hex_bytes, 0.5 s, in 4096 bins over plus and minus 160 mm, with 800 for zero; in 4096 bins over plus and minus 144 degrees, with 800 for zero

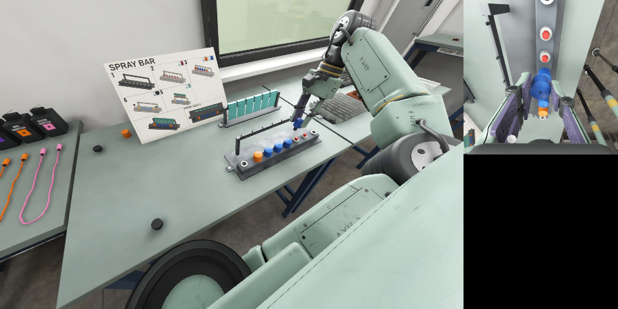R 240 318 449, -22 97 -12, 49 1 -87, 28. Base. Camera 453, 0 74 67, 100 0 0

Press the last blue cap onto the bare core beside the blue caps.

8FC8599947FB7F5802DFA800800800
